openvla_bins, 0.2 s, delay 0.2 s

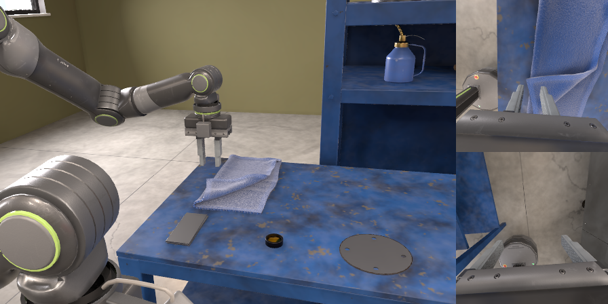R -109 238 349, 4 94 35, -29 34 -89, 110. L -46 23 1042, 4 94 35, 96 6 -26, 31. Camera 453, -4 -94 -35

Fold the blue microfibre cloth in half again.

128 128 128 128 128 128 255 128 136 130 128 128 129 80
